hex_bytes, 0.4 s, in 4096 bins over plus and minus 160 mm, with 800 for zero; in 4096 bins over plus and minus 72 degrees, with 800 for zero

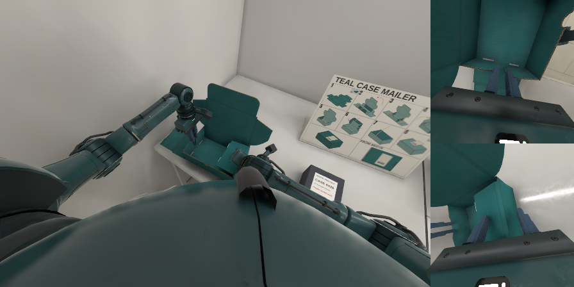R 98 537 310, -6 79 61, 79 41 -46, 61. L -93 538 426, 9 99 -9, -50 -3 -86, 15. Base. Head 11 54. Camera 1377, 0 81 59, 100 0 0

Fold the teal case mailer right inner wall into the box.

8027DC82D7BA8017DF7368047FB800800800800D85800800800800800
